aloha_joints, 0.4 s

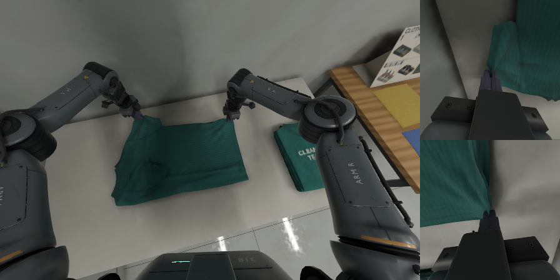R joints 85 11 -112 56 -66 9 37, 604 -120 50, 2 4 -100, 98 18 3, 3. L joints 89 34 -113 54 -68 14 19, 615 366 82, 2 -3 -100, -100 7 -2, 4. Torso joints 428. Base. Camera 216 -2 735, 36 -1 -93, -3 -100 0
[1.552, 0.595, -1.967, 0.946, -1.193, 0.244, 0.334, 0.05, 1.492, 0.198, -1.947, 0.976, -1.156, 0.164, 0.644, 0.03, 0.428, 0.000, 0.000, 0.000]

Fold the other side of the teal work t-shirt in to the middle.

[1.619, 0.780, -1.882, 1.297, -1.261, 0.114, 0.535, 0.06, 1.519, 0.293, -1.907, 1.161, -1.160, 0.085, 0.714, 0.00, 0.428, 0.000, 0.000, 0.000]
